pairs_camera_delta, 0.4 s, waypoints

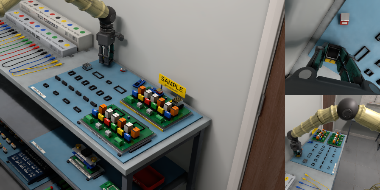R -178 -180 2211, -6 83 55, -43 48 -77, 36. Base. Camera 1147, 6 -83 -56

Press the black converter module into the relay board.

position x=+15 y=-17 z=-60 rotation rx=+0.1 ry=+1.3 rz=+0.7 grip=-36 | base forward=+0 left=+0 turn_left=+0.0
